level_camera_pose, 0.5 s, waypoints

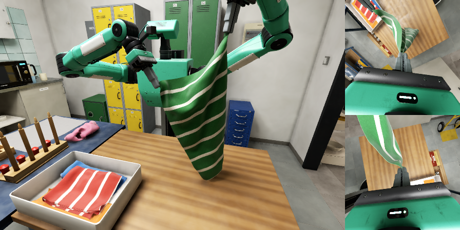R -56 114 564, 51 81 -30, -37 -11 -92, 1. L 166 -55 543, -16 99 -6, 89 17 42, 2. Base. Camera 516, 0 38 93, 100 0 0
R486528391551581470463489408001 L542486386484599494589517542002 B500500500

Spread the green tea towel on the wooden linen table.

R480520387533589470466481408000 L545491377483598488597519513000
